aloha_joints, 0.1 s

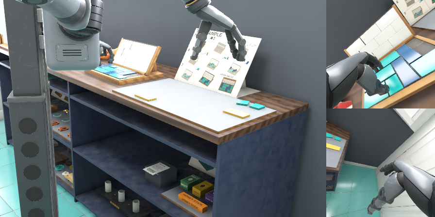R joints 83 133 -79 121 -73 54 -172, 430 -388 333, 0 -1 -100, 100 0 0, 96, tips 17 -13 122, 29 106 123, 6 107 125, -18 107 121. L joints -49 33 54 107 66 -54 -11, 168 715 78, 7 4 -100, -84 -54 -8, 51, tips 17 -13 124, 27 -80 125, 6 -80 125, -13 -40 67. Torso joints 678. Base. Camera 113 -1360 528, 17 93 -33, 98 -17 3
[-0.850, 0.568, 0.936, 1.870, 1.149, -0.951, -0.199, 0.53, 0.017, -0.013, 0.124, 0.027, -0.080, 0.125, 0.006, -0.080, 0.125, -0.013, -0.040, 0.067, 1.452, 2.324, -1.375, 2.117, -1.272, 0.948, -3.007, 1.00, 0.017, -0.013, 0.122, 0.029, 0.106, 0.123, 0.006, 0.107, 0.125, -0.018, 0.107, 0.121, 0.678, 0.000, 0.000, 0.000]

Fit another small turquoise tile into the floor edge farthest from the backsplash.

[-0.800, 0.594, 0.923, 1.838, 1.010, -0.941, -0.036, 0.52, 0.017, -0.013, 0.124, 0.026, -0.080, 0.125, 0.006, -0.081, 0.125, -0.013, -0.040, 0.066, 1.452, 2.327, -1.377, 2.116, -1.270, 0.946, -3.011, 1.00, 0.017, -0.013, 0.122, 0.029, 0.106, 0.124, 0.006, 0.107, 0.125, -0.018, 0.107, 0.121, 0.678, 0.000, 0.000, 0.000]
